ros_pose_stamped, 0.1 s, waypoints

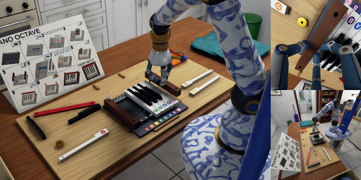R 436 -6 100, -1 -5 -100, 0 100 -5, 26, tips 0 -24 147, 15 11 145, -16 11 144. Base. Camera -248 689 765, 62 -51 -59, -64 -76 -2
pose: {position: {x: 0.4361, y: -0.0059, z: 0.0996}, orientation: {x: 0.000, y: -1.000, z: 0.027, w: 0.005}}
gripper: {position: 0.0258}
thumb: {thumb_x: 0.0000, thumb_y: -0.0245, thumb_z: 0.1467}
index: {index_x: 0.0153, index_y: 0.0113, index_z: 0.1452}
middle: {middle_x: -0.0155, middle_y: 0.0113, middle_z: 0.1443}
base: {forward: 0.0000, left: 0.0000, turn_left: 0.000}

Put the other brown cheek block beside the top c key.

pose: {position: {x: 0.4361, y: -0.0058, z: 0.0944}, orientation: {x: 0.000, y: -1.000, z: 0.026, w: 0.001}}
gripper: {position: 0.0113}
thumb: {thumb_x: 0.0000, thumb_y: -0.0174, thumb_z: 0.1444}
index: {index_x: 0.0106, index_y: 0.0063, index_z: 0.1426}
middle: {middle_x: -0.0119, middle_y: 0.0073, middle_z: 0.1423}
base: {forward: 0.0002, left: 0.0001, turn_left: 0.000}
